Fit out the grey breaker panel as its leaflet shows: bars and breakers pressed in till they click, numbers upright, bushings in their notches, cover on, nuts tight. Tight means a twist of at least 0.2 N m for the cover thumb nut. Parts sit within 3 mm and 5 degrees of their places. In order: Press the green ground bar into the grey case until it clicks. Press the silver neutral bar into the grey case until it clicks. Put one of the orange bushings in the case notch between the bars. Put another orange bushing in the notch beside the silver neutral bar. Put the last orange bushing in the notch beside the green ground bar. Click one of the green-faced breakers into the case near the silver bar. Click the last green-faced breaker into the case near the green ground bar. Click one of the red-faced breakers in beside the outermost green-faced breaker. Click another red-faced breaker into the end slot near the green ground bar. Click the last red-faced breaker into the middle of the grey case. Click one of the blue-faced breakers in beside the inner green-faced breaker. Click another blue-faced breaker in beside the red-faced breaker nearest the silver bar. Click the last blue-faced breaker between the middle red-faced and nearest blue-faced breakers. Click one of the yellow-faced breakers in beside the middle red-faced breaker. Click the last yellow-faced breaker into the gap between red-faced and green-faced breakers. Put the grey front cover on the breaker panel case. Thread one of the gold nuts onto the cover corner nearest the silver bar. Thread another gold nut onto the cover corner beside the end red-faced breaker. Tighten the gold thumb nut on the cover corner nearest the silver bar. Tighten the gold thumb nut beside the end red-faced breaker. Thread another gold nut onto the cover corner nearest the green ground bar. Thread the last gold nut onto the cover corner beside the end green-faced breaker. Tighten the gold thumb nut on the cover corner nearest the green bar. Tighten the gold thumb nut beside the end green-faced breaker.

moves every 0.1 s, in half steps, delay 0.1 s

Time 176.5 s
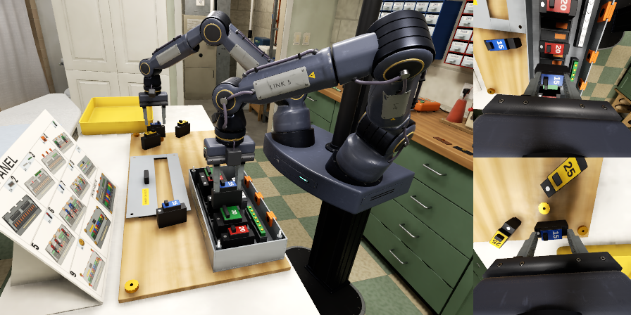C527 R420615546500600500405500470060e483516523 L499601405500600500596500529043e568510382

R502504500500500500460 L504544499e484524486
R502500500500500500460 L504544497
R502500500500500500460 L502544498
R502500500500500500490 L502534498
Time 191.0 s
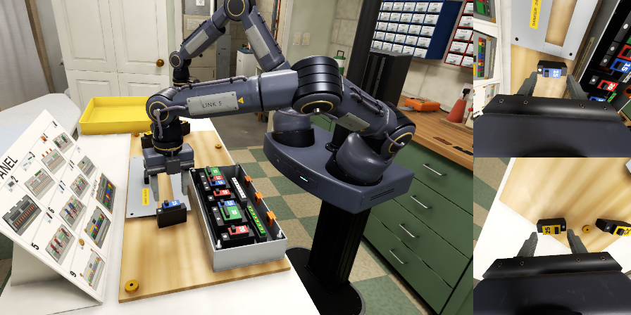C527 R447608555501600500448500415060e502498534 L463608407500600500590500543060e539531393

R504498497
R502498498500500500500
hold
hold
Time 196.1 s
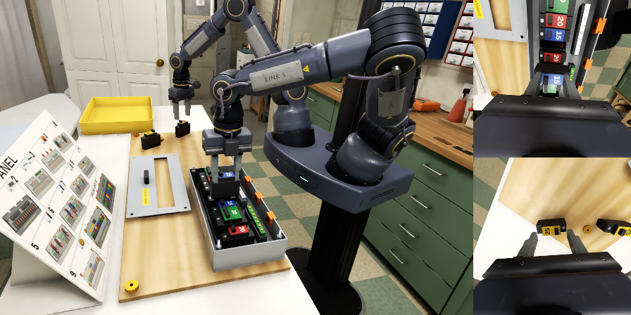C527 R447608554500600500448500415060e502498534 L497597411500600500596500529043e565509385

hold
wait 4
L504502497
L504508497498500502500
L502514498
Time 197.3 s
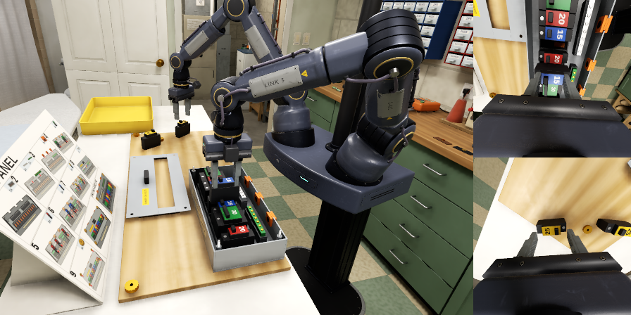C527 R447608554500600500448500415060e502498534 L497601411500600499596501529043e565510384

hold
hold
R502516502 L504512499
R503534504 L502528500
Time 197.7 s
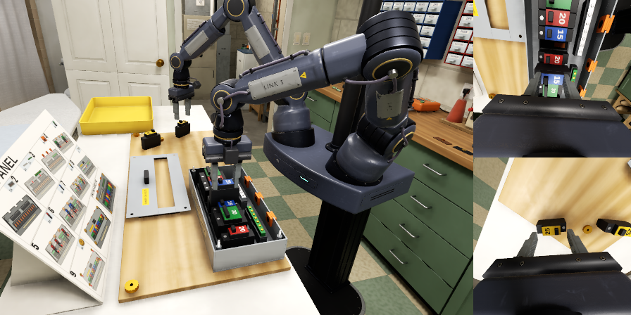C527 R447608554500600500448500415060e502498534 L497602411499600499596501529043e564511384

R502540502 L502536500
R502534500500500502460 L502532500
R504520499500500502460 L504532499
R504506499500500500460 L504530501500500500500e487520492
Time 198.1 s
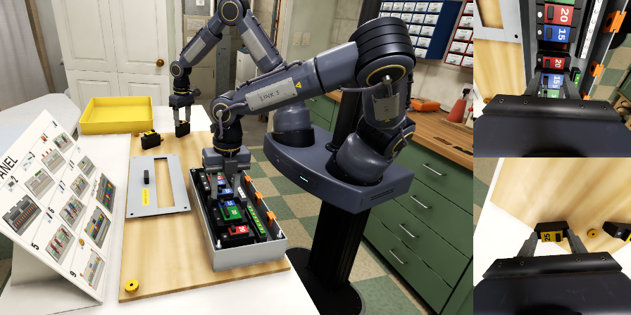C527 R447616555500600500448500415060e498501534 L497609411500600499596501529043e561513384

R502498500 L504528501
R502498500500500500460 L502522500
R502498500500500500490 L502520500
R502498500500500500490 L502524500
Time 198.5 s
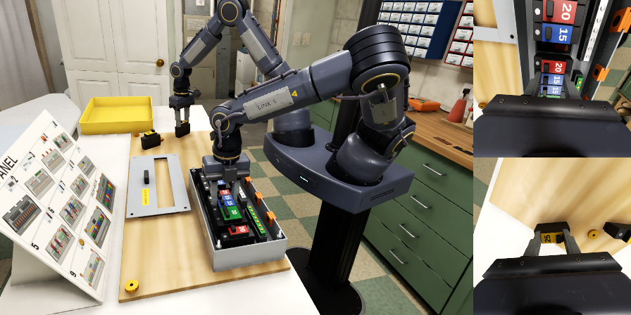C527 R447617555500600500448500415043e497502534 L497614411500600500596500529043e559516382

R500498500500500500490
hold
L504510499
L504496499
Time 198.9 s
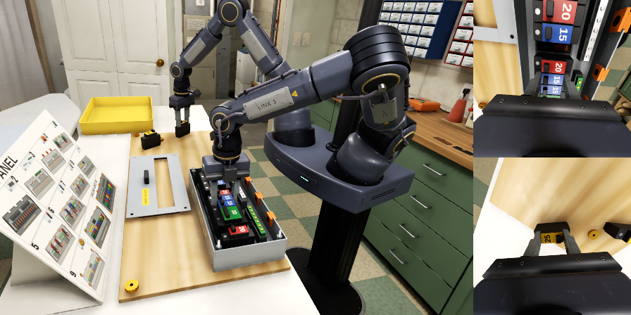C527 R447617555500600500448500415043e497502534 L497614411500600500596500529043e559516382

L504494499
hold
hold
L502492500
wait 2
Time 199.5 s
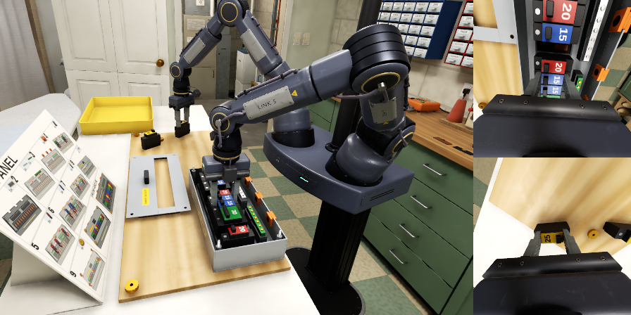C527 R447617555500600500448500415043e497502534 L497614411500600500596500529043e559516383

L504498499
hold
hold
hold
L502498500
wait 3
R504494499 L504498499500500500511
R504492499
R502488500
R502484500
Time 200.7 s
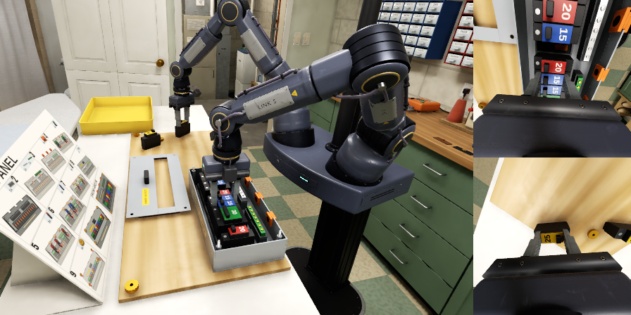C527 R447616555500600500448500415043e498501534 L497614411500600500596500529043e559516383

R502482500
R502480500 L502500500
R502482498
R502486498
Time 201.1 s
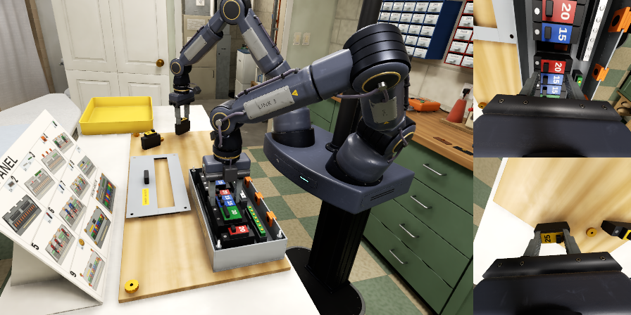C527 R447613555500600500448500415043e499500534 L497614411500600500596500529054e559516383

hold
hold
hold
hold
R504464497 L504464499
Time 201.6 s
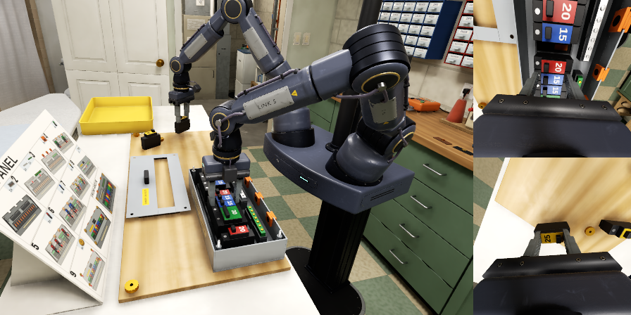C527 R447612555500600500448500415043e500499534 L497614411500600500596500529054e559516383

R507432493 L512432496500498500500
R512412476500504502500 L542428481500490502500
R522416456500508500500 L575450464500480500496
R530428431500510500500 L598464452500474500500e599454497
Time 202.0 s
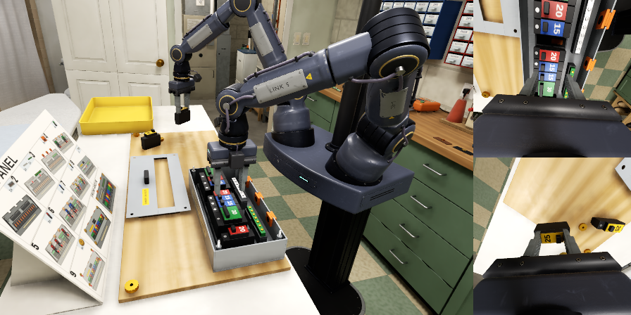C527 R448601553500600500447500415043e508494534 L500604409500600500595500531054e566510384

R535448414500512500500 L606474451500472500493e602458502
R539466401500516500500 L609480449500470500500
R542480392500518500500 L613484446500468500497
R544490390500518498500 L613484448500468498500
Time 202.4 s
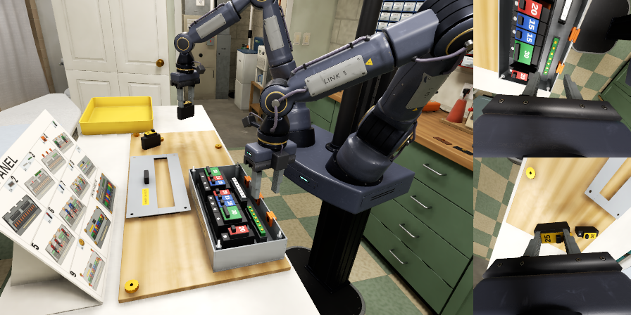C527 R455589533499600500438500422043e520488533 L524597397499600499585501553044e588499385

R543494388498518498500 L615484448502468498500
R545494386498518500500 L615484446502468500500
R547494383498520500500 L617482445500468500500
R545494386500520500500 L615482446500470500500
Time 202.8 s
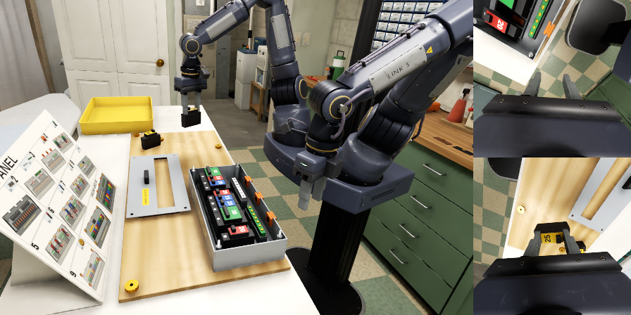C527 R464587508500600500428500431043e525486531 L548594385499600500570501571044e609491397

R543496388500518500500 L613484448500470498497
R543496388498518500500 L609484449500470498500
R545496386498518500500 L607484449500470498500
R544496390498518500500 L593486457500474500500
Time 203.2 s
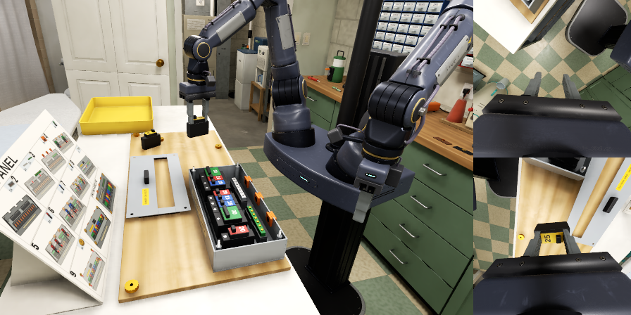C527 R472587484500600500419500441043e526485522 L572591374500600500553500585041e618485414

R543496388498518500500 L574488468500480500500
R543494388500518500500 L544492483500488498500
R543494388500518500500
R544496390498518500500 L502500500
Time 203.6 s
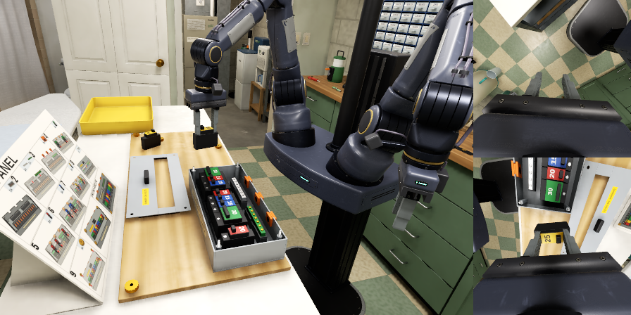C527 R481586460500600501412500453043e528486508 L584589367500600500542500591041e619484420

R544496390498518500500
R544500392498518500500
R541504399498518500500
R535516412498514500500
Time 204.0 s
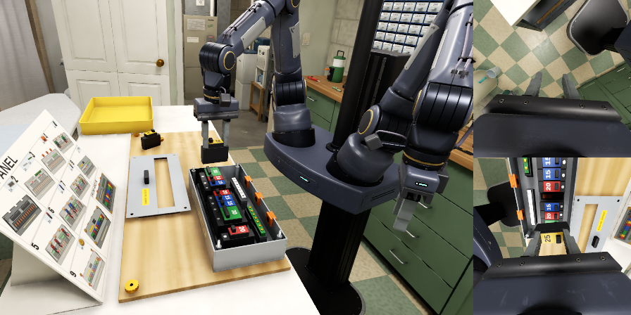C527 R490586436500600500406500465043e531489492 L584589367500600500542500591041e619484420

R526528431500510500500
R515540463500506500500
R506544489
R501530504
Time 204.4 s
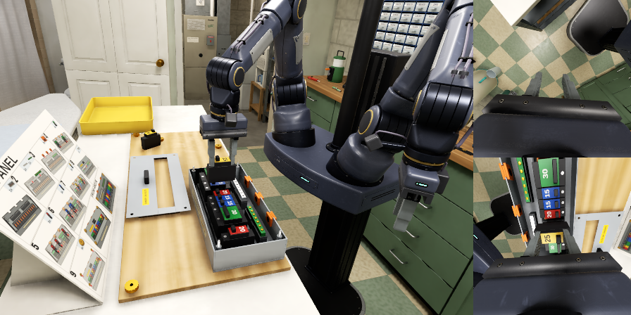C527 R494593423500600501404500471043e533495480 L584589367500600500542500591041e619484420

R499514506498500500500
hold
R500500502
hold
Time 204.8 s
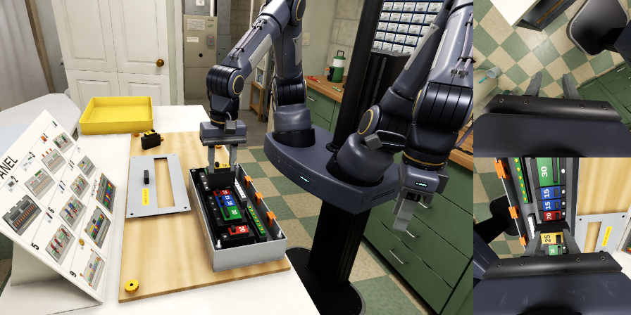C527 R494597423500600500404500471043e532496478 L584589367500600500542500591041e619484420

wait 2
R501498504
L501498504
R499498506 L499498506
R497498509
L499498504
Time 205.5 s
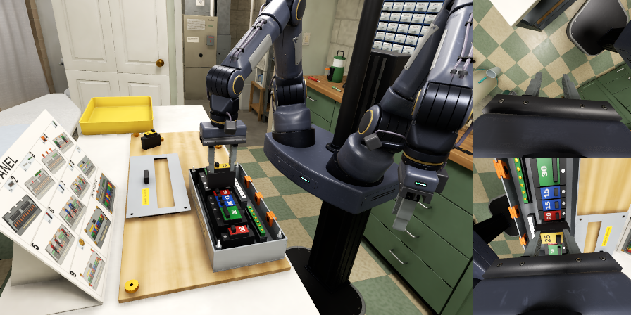C527 R494597424500600500404500471043e532496478 L584589368500600500542500591041e619484420

hold
hold
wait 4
R500504500
R499510496
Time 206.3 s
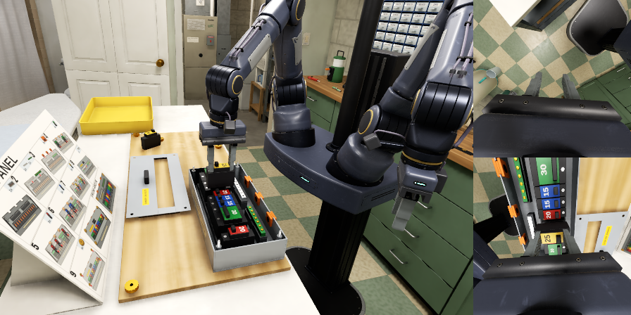C527 R494597424500600500404500471043e532496478 L584589368500600500542500591041e619484420

R500514498
R500514502
R501514504
R500512502
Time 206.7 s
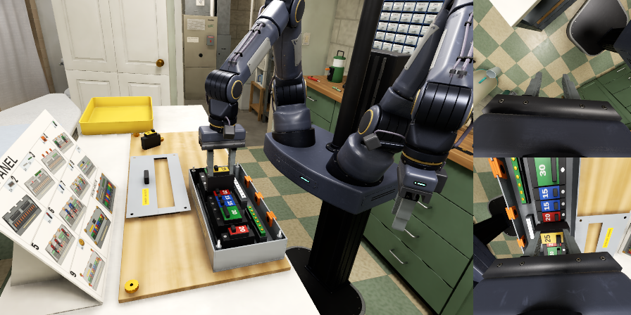C527 R494600423500600500404500471043e532497477 L584589368500600500542500591041e619484420

R500508502
hold
hold
hold
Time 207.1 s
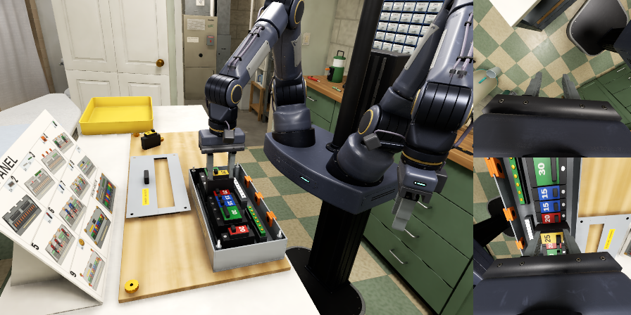C527 R494602423500600500404500471043e531498476 L584589368500600500542500591041e619484420

R500512502
R500526502
R503534504
R503532504
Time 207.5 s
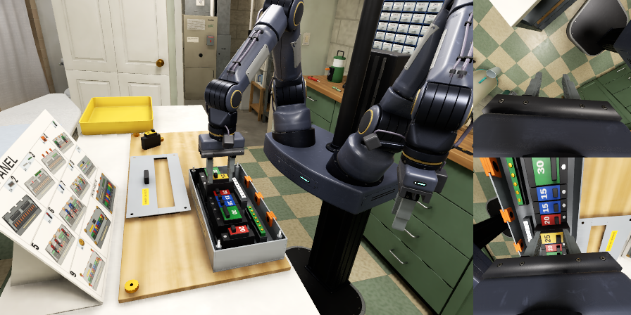C527 R494606423500600500404500471043e530499474 L584589368500600500542500591041e619484420

R500530502
R500530502
R501526504
R501522504
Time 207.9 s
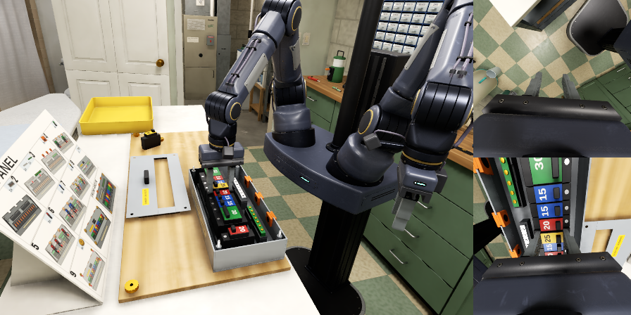C527 R494613423500600500404500471043e529502471 L584589368500600500542500591041e619484420

R500520502
R502524502
R502526502
R503524504
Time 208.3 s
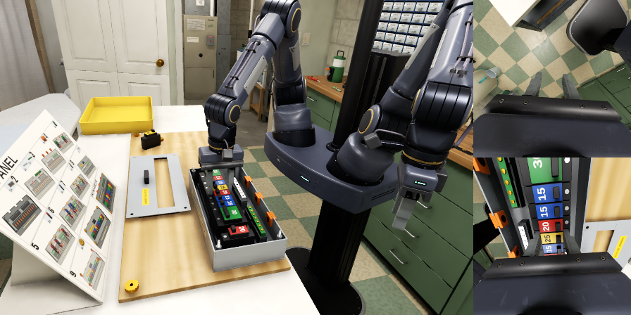C527 R494614423500600500404500471043e528503470 L584589368500600500542500591041e619484420

R503510504
R503496504
R503494504
hold
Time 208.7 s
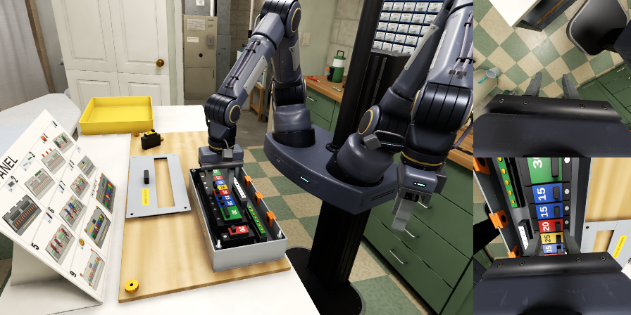C527 R494614423500600500404500471043e529503471 L584589368500600500542500591041e619484420

hold
hold
R501498504
hold
hold
hold
R500498502
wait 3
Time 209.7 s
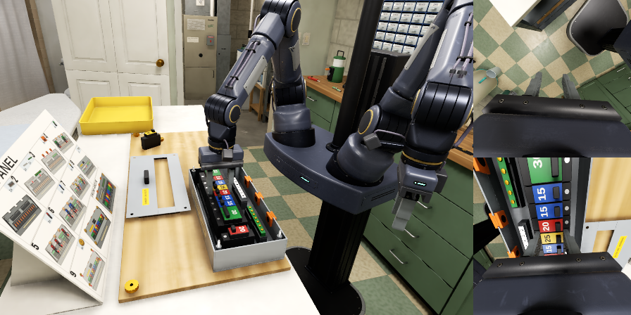C527 R494614423500600500404500471043e529503471 L584589368500600500542500591041e619484420

R501498504500500500511
hold
hold
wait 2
R500478502
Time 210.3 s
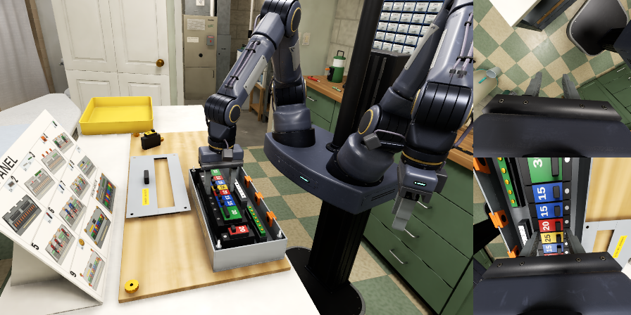C527 R494614423500600500404500471054e529503471 L584589368500600500542500591041e619484420

R499446504
R484434525500496500500
R460452557500492500500
R440472580500488500500
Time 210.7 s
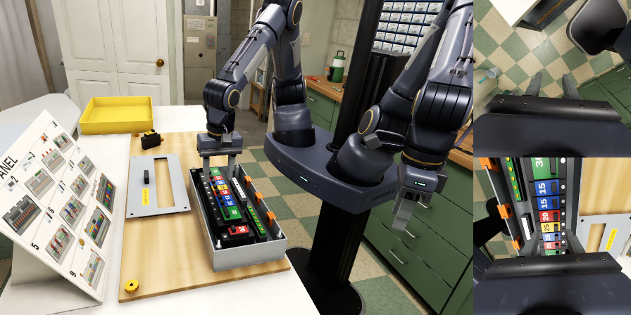C527 R491604426500600500405500469054e530499475 L584589368500600500542500591041e619484420

R431486592500486500503
R430494596500486500500
R428498600500486500504
R425500603500484500500
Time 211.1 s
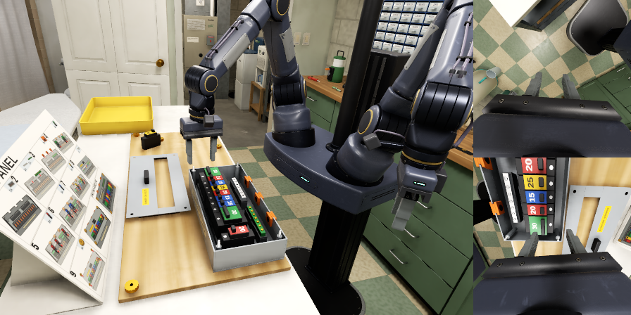C527 R477601446500600499408500460058e523494487 L584589368500600500542500591041e619484420

R427500600500484500500
R425498601500484500500
R425498603502484500500
R426500598502486500500
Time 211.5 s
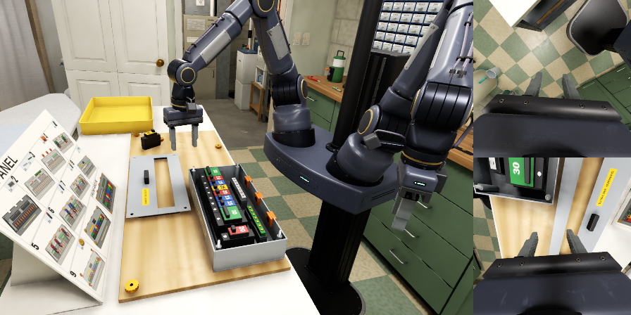C527 R463601465500600499413500451058e514494499 L584589368500600500542500591041e619484420

R425500601500486500500
R425500601500484500500
R427500600500484502500
R425500601500484502500
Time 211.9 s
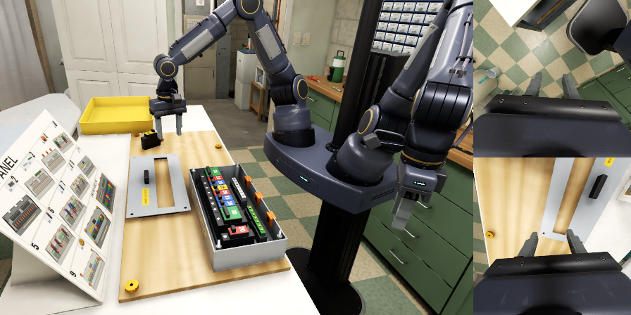C527 R445601488501600500420500440058e506496509 L584589368500600500542500591041e619484420

R426500598500484500500
R427504600500484500500
R428508596500486500500
R440518582500488502500
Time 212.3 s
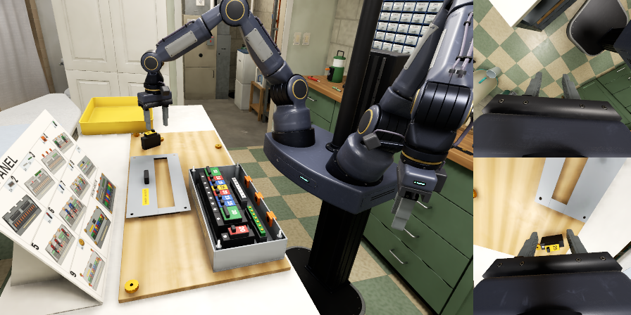C527 R430602509501600500427500431058e497501517 L584589368500600500542500591041e619484420

R455532562500490502500
R475530534
R490518516
hold
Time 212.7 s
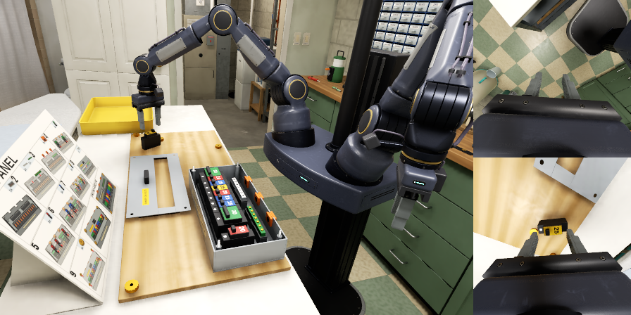C527 R421608521500600500431500427058e489509522 L584589368500600500542500591041e619484420

hold
R502498500
hold
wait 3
R504498497
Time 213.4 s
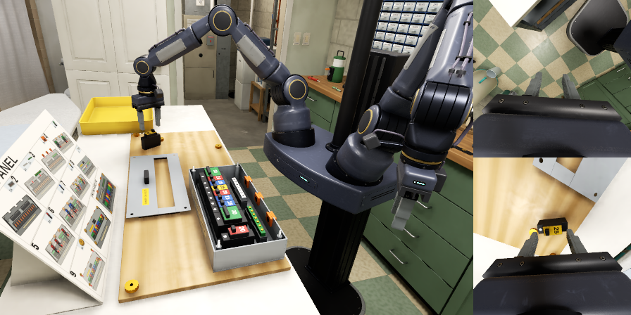C527 R421608521500600500431500427058e489509522 L584589368500600500542500591041e619484420

hold
hold
hold
R500516500500498500500
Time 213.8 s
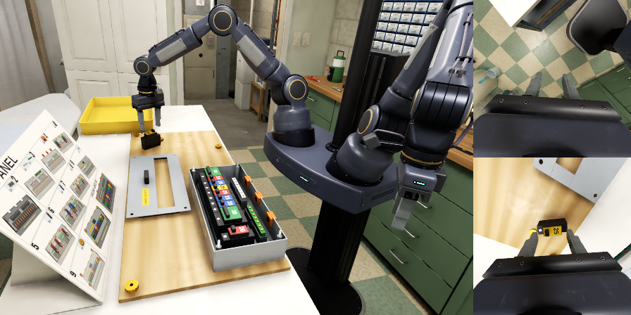C527 R421608520500600500431500427058e489509521 L584589368500600500542500591041e619484420

R500534500500496500500
R500542500
R502536500500498500500
R502520500
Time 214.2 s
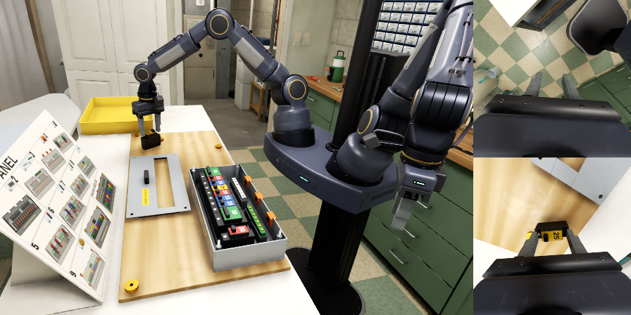C527 R421615520500600500433500426058e486512521 L584589368500600500542500591041e619484420

hold
R502498502500500500503
R502498502500500500460
R502498502500500500460
R502500500500500500460
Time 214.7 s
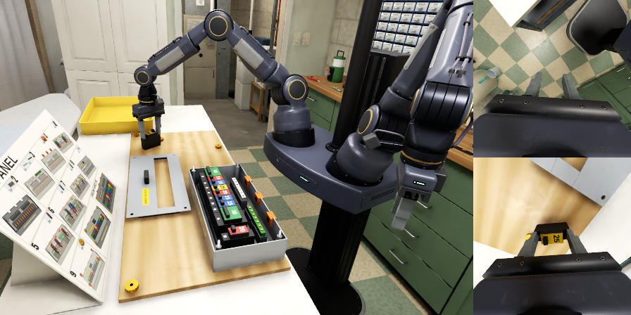C527 R421617520500600500433500426058e485513521 L584589368500600500542500591041e619484420

R502500500500500500460
R502500502500500500460
R502500502500500500490
R502500502500500500490
R502500502500500500490
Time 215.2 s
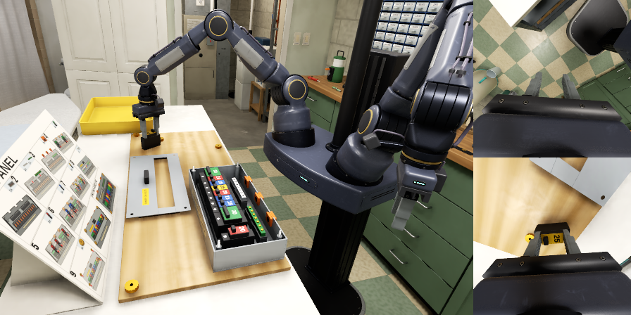C527 R421617520500600500433500426043e485513521 L584589368500600500542500591041e619484420

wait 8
R500496502
R500492500
R500488500
R502484500
R502482500
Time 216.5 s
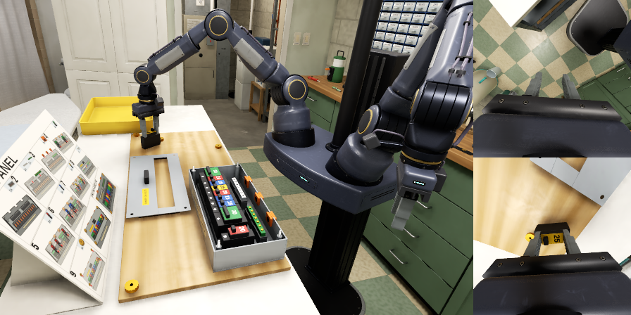C527 R421615520500600500433500426043e486513521 L584589368500600500542500591041e619484420

R502480500
R502484500
R502486502
hold
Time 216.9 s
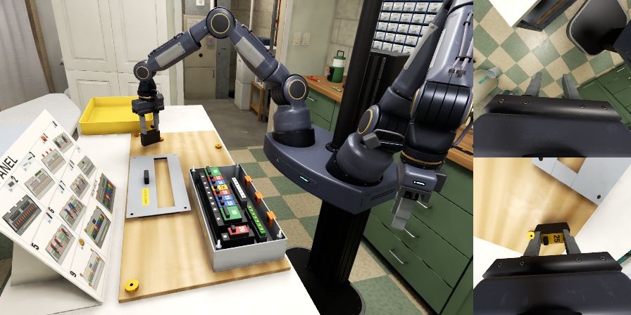C527 R421612520500600500433500426043e487511521 L584589368500600500542500591041e619484420

hold
hold
R504466497
R507432491500496500500
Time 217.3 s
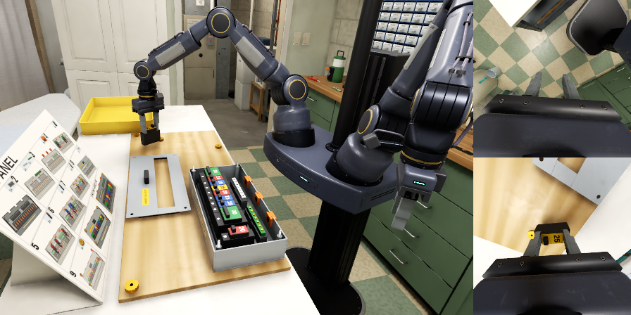C527 R421612520500600500433500426043e487511521 L584589368500600500542500591041e619484420

R516416475500486500500
R530422457500476500500
R543436437500464500500
R553452421500454500500
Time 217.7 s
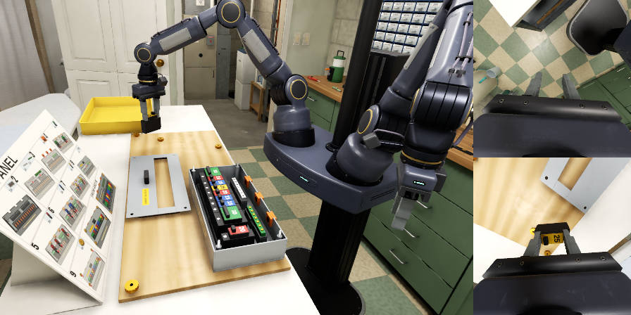C527 R425595513500600500443500418043e494503521 L584589368500600500542500591041e619484420

R563470407500448500500
R564484405500446500500
R567492399500442500500
R567496399500442500500
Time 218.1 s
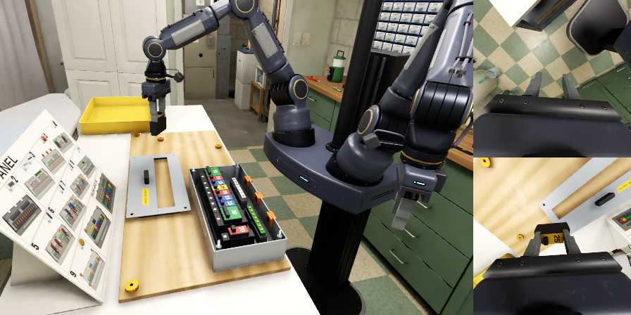C527 R438590494500600500478500402043e503497519 L584589368500600500542500591041e619484420

R567496399500442498500
R569496398500442498500
R568496400500444500500
R568496400500444500500
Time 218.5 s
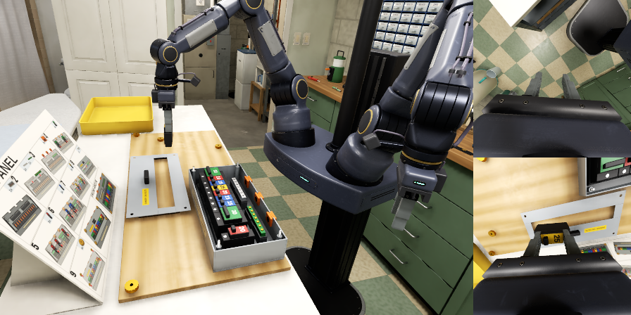C527 R451589472500600500520500402043e506495514 L584589368500600500542500591041e619484420

R566496401500442500500
R567496399500442500500
R567496399500442498500
R568496400500444498500
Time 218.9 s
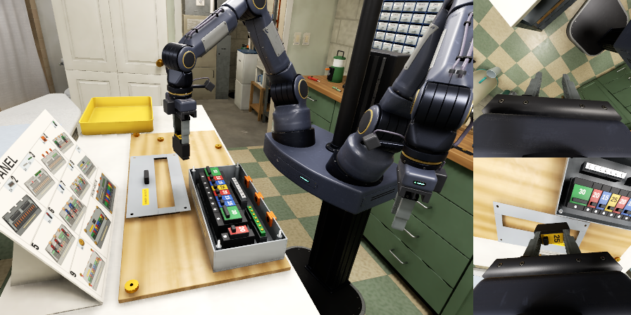C527 R465589450500600501559501419043e508495506 L584589368500600500542500591041e619484420

R566496401498444500500
R567496399498442500500
R566496403498444500500
R566496403500444500500
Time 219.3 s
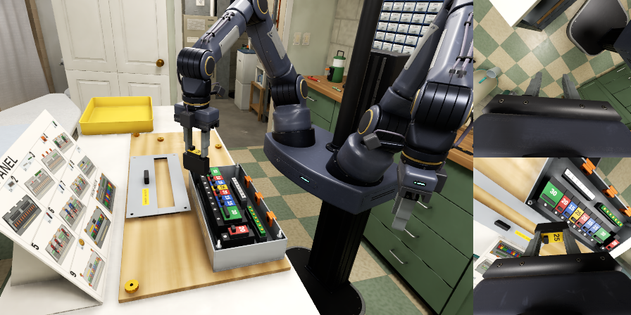C527 R479589428500600501587500451043e508498495 L584589368500600500542500591041e619484420

R568496400500442500500
R566496401500442500500
R564498403498444500500
R564502405498446498500
